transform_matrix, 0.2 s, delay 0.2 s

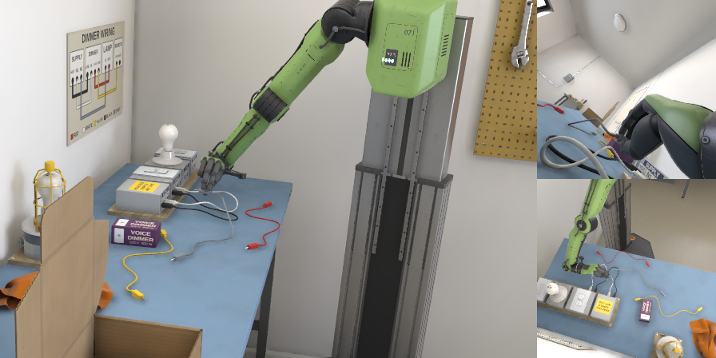R 185 -483 75, 83 18 -53, 49 25 84, 7, tips 14 35 124, 23 56 125, 7 57 125, -10 43 56. Base. Camera 1815 455 701, -87 -40 -30, -44 89 9
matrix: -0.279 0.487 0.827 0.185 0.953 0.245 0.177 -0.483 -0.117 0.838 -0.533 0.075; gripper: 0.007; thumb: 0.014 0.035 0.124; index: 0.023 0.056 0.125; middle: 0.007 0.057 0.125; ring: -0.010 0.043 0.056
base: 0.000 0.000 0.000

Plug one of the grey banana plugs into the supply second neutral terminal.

matrix: -0.284 0.460 0.841 0.203 0.954 0.220 0.202 -0.482 -0.092 0.860 -0.502 0.082; gripper: 0.000; thumb: 0.016 0.051 0.119; index: 0.022 0.047 0.121; middle: 0.006 0.049 0.122; ring: -0.010 0.042 0.056
